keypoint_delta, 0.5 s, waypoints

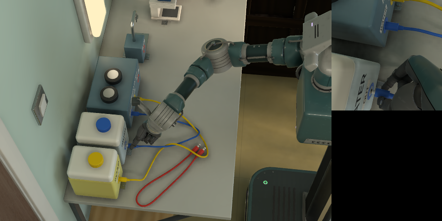R -186 1682 921, -61 66 -43, 15 63 76, 3, tips 15 34 124, 16 58 126, 7 45 62, -10 43 56, -22 42 50. Base. Camera 1736, -4 85 53, 100 4 0

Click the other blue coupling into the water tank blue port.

R495497499499502503498496496t507534484i507464480m500500501r500500500l500500500 B500500500
